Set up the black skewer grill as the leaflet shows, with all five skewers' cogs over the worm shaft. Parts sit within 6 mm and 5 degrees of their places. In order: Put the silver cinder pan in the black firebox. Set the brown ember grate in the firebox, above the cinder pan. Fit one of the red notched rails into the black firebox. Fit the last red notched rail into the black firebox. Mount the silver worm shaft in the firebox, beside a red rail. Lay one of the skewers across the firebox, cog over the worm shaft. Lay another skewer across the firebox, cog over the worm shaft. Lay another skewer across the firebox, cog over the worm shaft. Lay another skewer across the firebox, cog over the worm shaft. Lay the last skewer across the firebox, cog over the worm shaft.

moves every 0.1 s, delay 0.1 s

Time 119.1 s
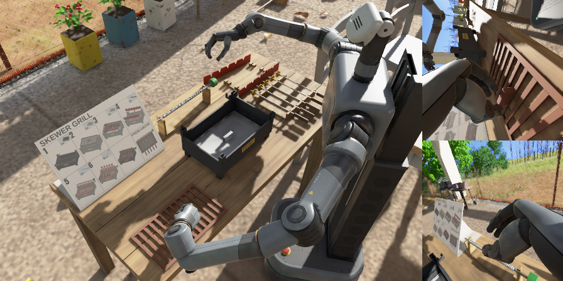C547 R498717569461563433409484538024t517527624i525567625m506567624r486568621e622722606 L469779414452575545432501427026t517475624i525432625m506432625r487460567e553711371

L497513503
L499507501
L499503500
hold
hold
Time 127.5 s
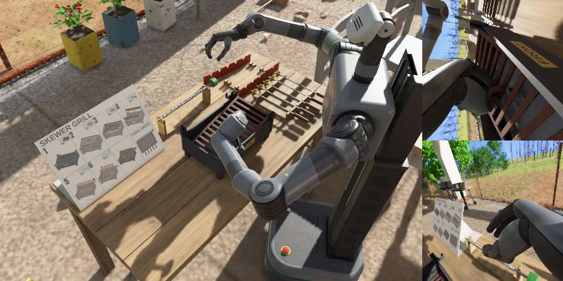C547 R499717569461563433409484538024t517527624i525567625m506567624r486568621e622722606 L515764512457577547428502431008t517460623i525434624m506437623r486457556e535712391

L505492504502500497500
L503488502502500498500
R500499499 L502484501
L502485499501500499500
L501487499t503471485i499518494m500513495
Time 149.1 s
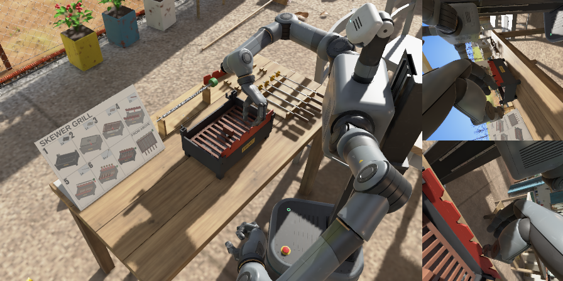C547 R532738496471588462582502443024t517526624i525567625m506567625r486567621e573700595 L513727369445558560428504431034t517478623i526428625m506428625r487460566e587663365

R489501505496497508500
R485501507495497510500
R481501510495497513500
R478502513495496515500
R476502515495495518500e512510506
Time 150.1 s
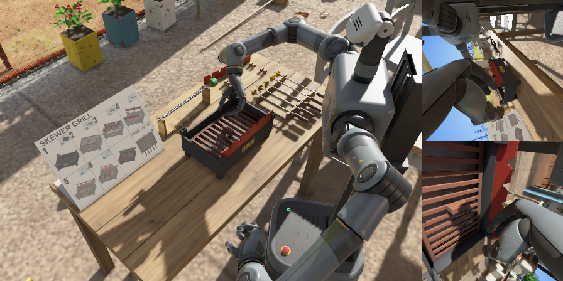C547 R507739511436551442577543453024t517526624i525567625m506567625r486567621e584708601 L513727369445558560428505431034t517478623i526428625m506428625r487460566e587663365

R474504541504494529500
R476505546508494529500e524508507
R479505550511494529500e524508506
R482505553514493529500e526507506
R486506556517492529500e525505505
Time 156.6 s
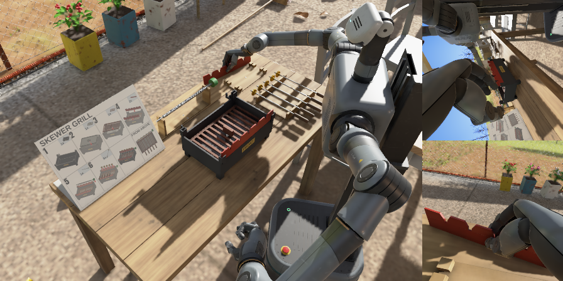C547 R514783637461587469437500577000t517539623i524554624m506553625r487552622e629721605 L513727369445558560428504431034t517478623i526428625m506428625r487460566e587663365

R500459499r500494497
R499453493501500501500 L501500499
R497453481501499501500
R494458470500498500500e504469503
R491464461500498500500
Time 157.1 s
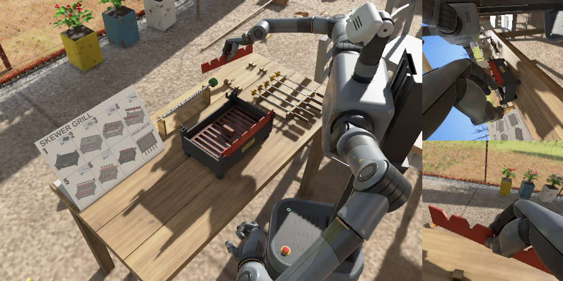C547 R513763634460586469437498577000t517539623i524554625m506552624r487550621e633706608 L513727369445558560428504431034t517478623i526428625m506428625r487460566e587662365

R490471455501498501500
R490475452501497501500
R490478451501497500500
R490480450501497500500
R490482450501497501500
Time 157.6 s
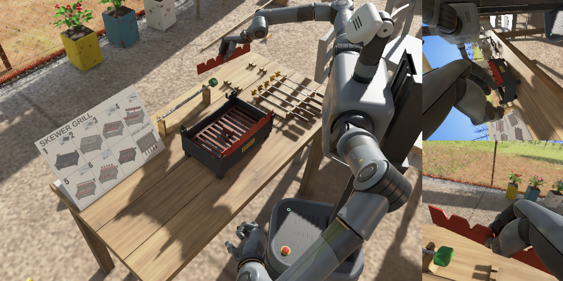C547 R508748609461587469433497574000t517539623i524554625m506552624r487550621e631691608 L513727369445558560428504431034t517478623i526428625m506428625r487460566e587662365

R489484450
R489486449500497500500
R489487448501496500500
R490489448501497501500
R490489447501497501500e471532500
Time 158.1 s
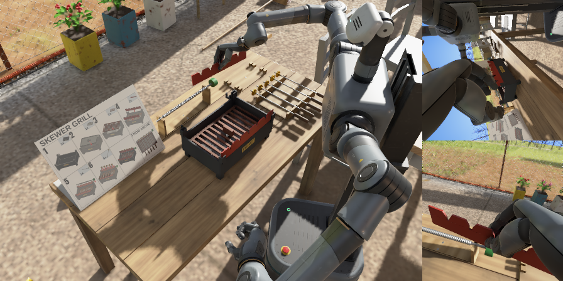C547 R503741581462587469429495571000t517539623i524554625m506552624r487550621e623696610 L513727369445558560428504431034t517478623i526428625m506428625r487460566e587662365

R489491447e464532497
R489493447500497501500
R489494447501497501500
R490496447501498500500
R490499448500498500500
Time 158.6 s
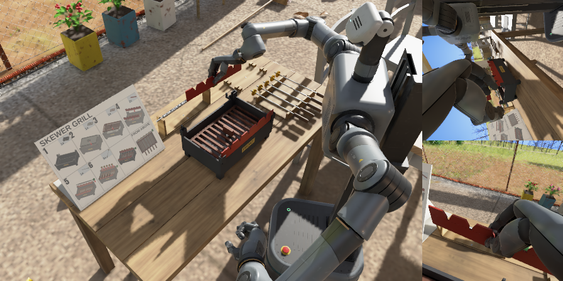C547 R497737552462587468426492567000t517539623i524554625m506552624r487550621e603711607 L513727369445558560428504431034t517478623i526428625m506428625r487460566e587662365

R490504451500498501500
R493509461501498501500
R496512475e482514486
R498510487
hold
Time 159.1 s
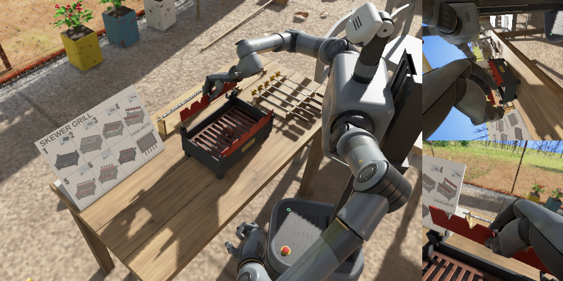C547 R492741529462587468424491565000t517539623i524554625m506552624r487550621e584720598 L513727369445558560428504431034t517478623i526428625m506428625r487460566e587662365

hold
hold
hold
R502503499502498501500
R503507498503496503500
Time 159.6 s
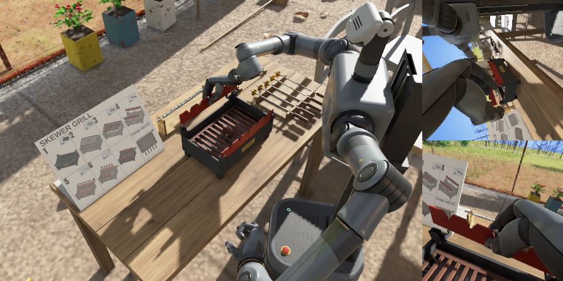C547 R492742528462587468424491565000t517539623i524554625m506552624r487550621e583721597 L513727369445558560428504431034t517478623i526428625m506428625r487460566e587662365

R502511499503497503500m500491496r500494497
R502512500503498503500
R501514500
R501514500
R501512500
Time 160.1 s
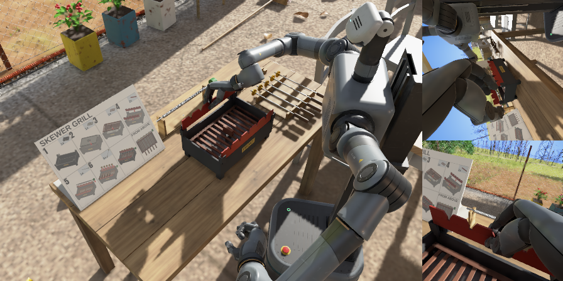C547 R493749527459586470422484560000t517539623i524554625m506552625r487550621e586723598 L513727369445558560428504431034t517478623i526428625m506428625r487460566e587662365

R501509500
R501510500
R501512501
R501512501
R500512501500500498500t503529485i498479490m500491495
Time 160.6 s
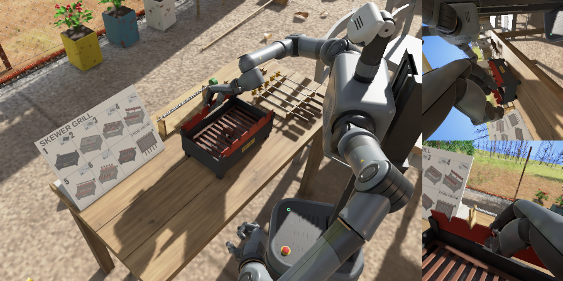C547 R493752527458586470422483560000t518540623i524555625m506552625r487549620e587724597 L513727369445558560428504431034t517478623i526428625m506428625r487460566e587662365

Rt503530484i498480490m500490494r500496498
hold
R500511501
R501506501500500499500
R501501501500500500500
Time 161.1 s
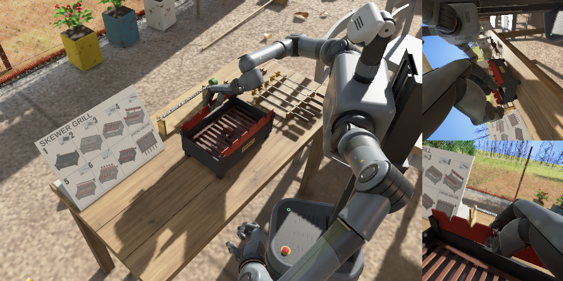C547 R493752527458586470422483560000t518541622i524556625m506553624r487550620e587724598 L513727369445558560428504431034t517478623i526428625m506428625r487460566e587662365

R501498501501499501500
R501496501502498502500
R501495501
hold
hold
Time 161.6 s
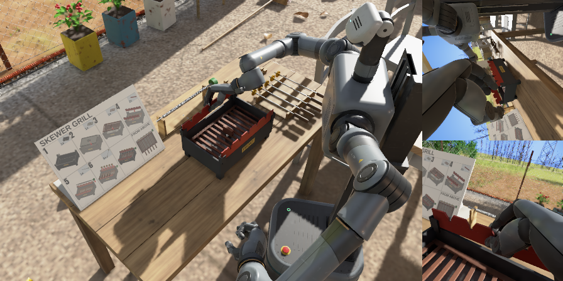C547 R493751527457586471421480558000t518540622i524556625m506553625r487550621e588723598 L513727369445558560428504431034t517478623i526428625m506428625r487460566e587662365

hold
hold
hold
R500500501499499500500
R500502501497498501500
R501505501497499502500
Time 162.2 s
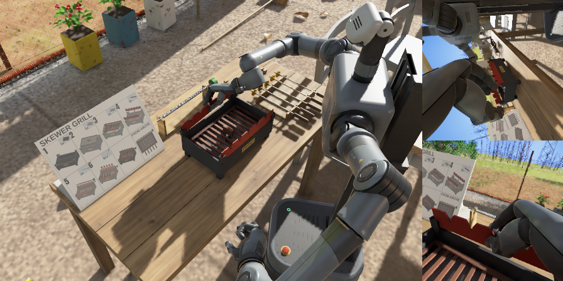C547 R493751527458585470421481558000t518540622i524556625m506553625r487550621e588723599 L513727369445558560428504431034t517478623i526428625m506428625r487460566e587662365

R502507501497500503500
R503508501497500503500
R503509501497500502500
R502506501
R502502501
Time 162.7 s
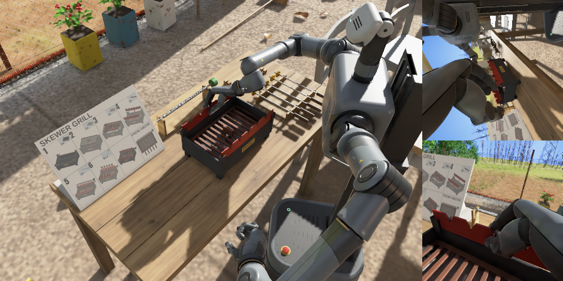C547 R493754527454581465421480558000t518540622i524556625m506553625r487550620e592725599 L513727369445558560428505431034t517478623i526428625m506428625r487460566e587662365

hold
hold
R502500501t502516494i499489496m500495498r500498499
Rt501500500i500499500m500499500r500499500
Rt500499500i500501500m500501500r500501500
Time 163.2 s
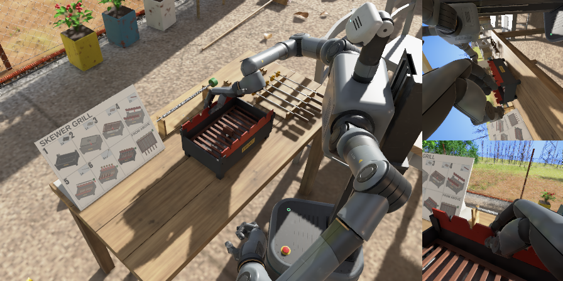C547 R493755527454581464421480558000t518540622i524556625m506553625r487550621e593725600 L513727369445558560428505431034t517478623i526428625m506428625r487460566e587662365

R501500500t500499500i500501500m500502500r500502500
R501500499t499499499i500502499m500502499r500503500
Rt499498499i500502499m500503499r500503500
Rt499491500i501508499m500510499r499511500
Rt499489501i501511499m500511500r499509500
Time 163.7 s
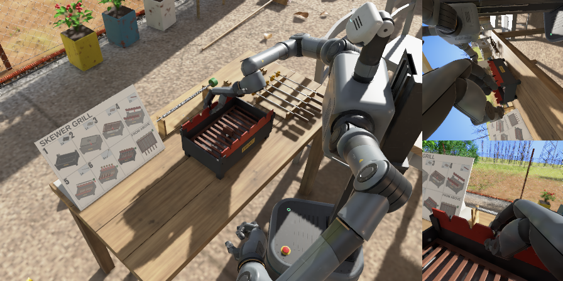C547 R493755527454581464421481558005t518537622i525559625m506556624r487554621e593725600 L513727369445558560428504431034t517478623i526428625m506428625r487460566e587662365

Ri501508500r499508500
Ri500503500r499507500
hold
hold
R501494501r500502500
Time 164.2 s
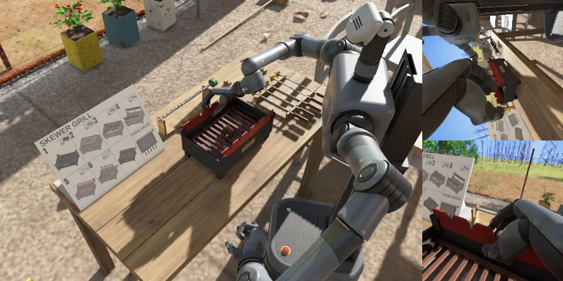C547 R493755527454581464421481558024t517527623i525568624m506567625r486566621e593725600 L513727369445558560428504431034t517478623i526428625m506428625r487460566e587662365

R501484502
R502474502e499491504
R503467503e499490504
R500470511502501499500e498485505
R493480524506503496500
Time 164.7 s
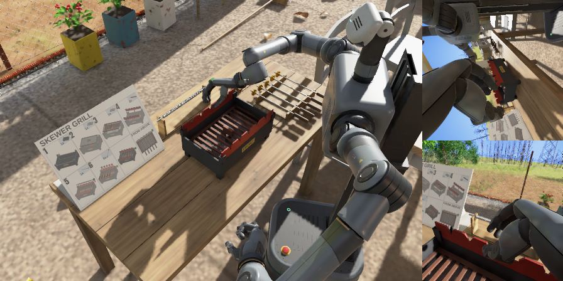C547 R494743529454581465421480558024t517526623i525568624m506567625r486567621e592721601 L513727369445558560428504431034t517478623i526428625m506428625r487460566e587662365

R487492534509505494500
R483504539512506492500
R482513540514507491500
R483517538515507491500
R483519536515507491500
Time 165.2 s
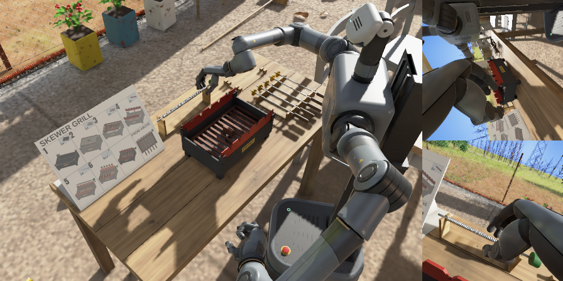C547 R486744549463592488425478562024t517526623i525568624m506567625r486567621e589714602 L513727369445558560428504431034t517478623i526428625m506428625r487460566e587663365

R482522535514507492500
R485522529511506493500
R489520520508504495500
R494514511505502498500
hold
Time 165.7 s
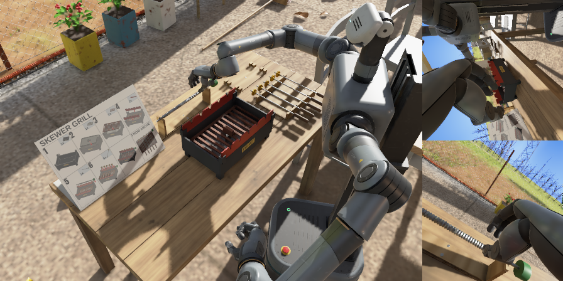C547 R479755565475596511428474565024t517526623i525568624m506567625r486567621e581714598 L513727369445558560428504431034t517478623i526428625m506428625r487460566e587663365

R500500500
hold
hold
hold
R498508500
R496517501
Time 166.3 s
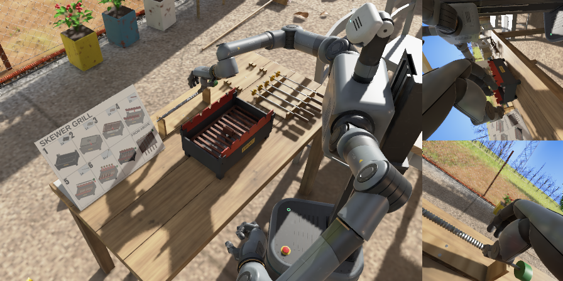C547 R478756565475596511428473564024t517526623i525568624m506567625r486567621e581714598 L513727369445558560428504431034t517478623i526428625m506428625r487460566e587663365

R495521502
R495520502e498511495
R496516502500501500500e499509496
R497512501e499506497
R498506501500500500500e499503498
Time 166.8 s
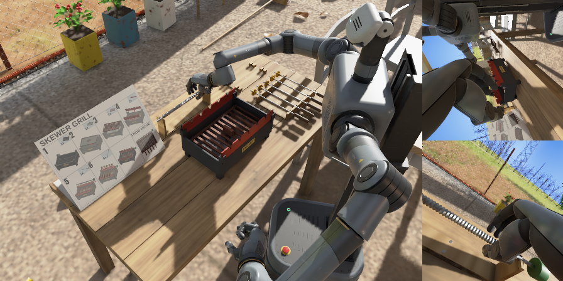C547 R476766566475596511429474565024t517526623i525568624m506567625r486567621e580719596 L513727369445558560428504431034t517478623i526428625m506428625r487460566e587663365

R500502500
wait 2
R500499500t500504501i500497501m500495500r500495500
hold
R500499500t500504500i500496500m500495500
Rt500506500i499493500m500495500r500495500
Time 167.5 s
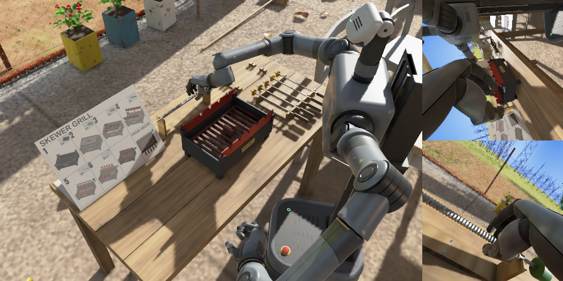C547 R475767566475596511428474565019t517529624i525566625m506563625r486564621e580719596 L513727369445558560428504431034t517478623i526428625m506428625r487460566e587662365

Rt500506500m500495500r500495500
Rt500500499i499494500m500495500r500495500
Rt500499500i499493500m500494500r500495500
Ri499493499m500500499r500500499
Rt500501500i500496499m500499499r500499500
